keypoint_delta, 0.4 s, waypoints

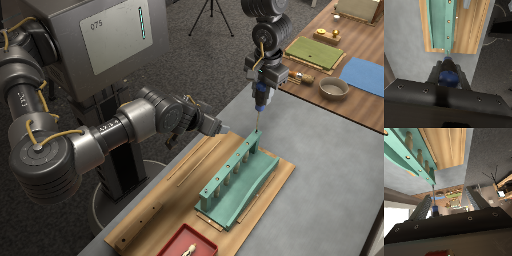R 42 690 652, 42 72 55, -79 0 61, 84. L 183 647 707, 1 100 0, -67 0 74, 32. Base. Camera 925, -1 74 67, 100 2 0

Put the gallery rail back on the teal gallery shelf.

R500500499 L501502503536500480461501517 B500500500
